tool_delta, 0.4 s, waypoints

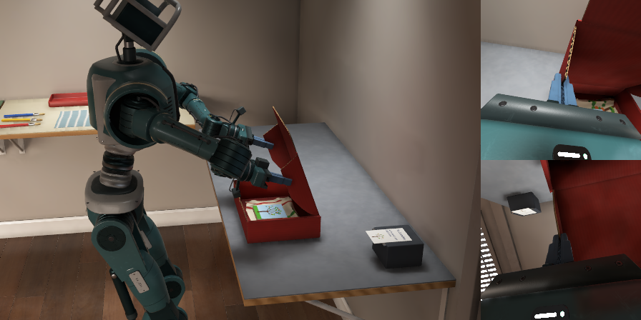R 135 794 1781, 92 35 20, -22 3 98, 2. L 96 794 2083, 94 34 7, 6 4 -100, 2. Base. Camera 996, 0 38 93, 100 1 0

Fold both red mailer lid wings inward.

R526508488511479508498 L471507488513520493498 B500500500
